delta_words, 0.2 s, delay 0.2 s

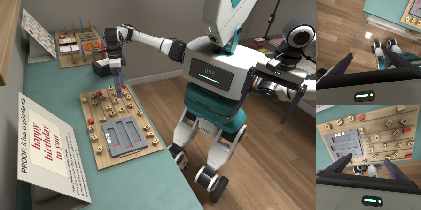R -159 607 864, 8 99 -8, -10 8 99, 128. L 366 444 538, 0 100 0, -77 0 64, 128. Base. Camera 779, 3 63 77, 100 -5 0

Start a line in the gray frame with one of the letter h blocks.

R left 19 down 21 away 27 tipaway 3 cw 31 tipright 1 L right 0 B500500500
